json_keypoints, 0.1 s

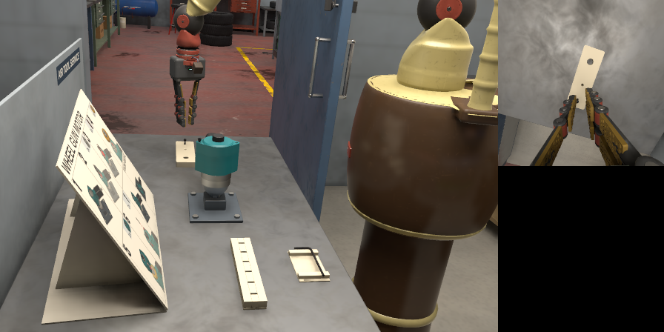R 673 -101 110, 0 0 -100, 81 58 0, 18. Base. Camera 364 1201 527, 8 -92 -39, -99 -12 8
{"arm": {"points": [673.1, -100.8, 230.4, 657.5, -112.1, 110.4, 688.4, -89.8, 110.4]}, "base": [0.0, 0.0, 0.000]}

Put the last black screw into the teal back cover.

{"arm": {"points": [683.5, -133.7, 205.8, 667.7, -143.1, 85.7, 700.6, -124.6, 85.9]}, "base": [-0.1, 0.0, 0.000]}
